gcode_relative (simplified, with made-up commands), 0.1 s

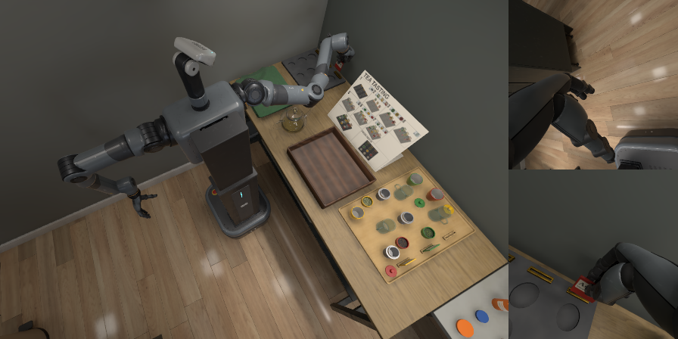R 187 -888 981, 15 1 -99, -9 -100 -3, 0, tips 17 38 123, 24 54 125, 6 53 124, -14 43 57. L 96 472 684, -15 -50 -85, 44 -80 40, 96, tips 17 13 122, 29 -106 123, 6 -107 125, -18 -107 121. Base. Camera -568 103 2000, 37 -18 -91, -51 -86 -4

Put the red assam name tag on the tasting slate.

T1 G91 G1 X-1.1 Y-1.2 Z-8.2 A0.0 B0.0 C0.0 S0.4
